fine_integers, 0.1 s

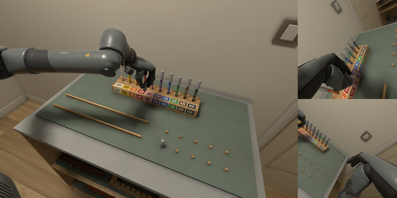R 565 -279 332, 0 1 -100, 92 38 0, 96, tips 17 -13 122, 29 106 123, 6 107 125, -18 107 121. L 585 201 169, 5 3 -100, -96 26 -4, 7, tips 16 -36 124, 25 -60 125, 6 -58 125, -13 -42 58. Base. Camera 209 -131 562, 56 46 -69, 66 -75 4
56472,-27909,33231,-17442,-26097,-95,9600,1684,-1270,12194,2906,10596,12350,560,10699,12461,-1797,10679,12108,58466,20122,16906,-18703,24460,-58,660,1644,-3578,12373,2468,-6012,12479,560,-5764,12466,-1340,-4155,5814,0,0,0

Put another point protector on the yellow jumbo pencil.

56485,-27903,33246,-17445,-26100,-84,9600,1682,-1267,12195,2905,10593,12350,560,10697,12462,-1797,10676,12109,59596,26034,18890,-18722,24444,-16,0,1724,-4335,12162,2469,-5624,12373,560,-5403,12303,-1330,-4164,5816,0,1,-4
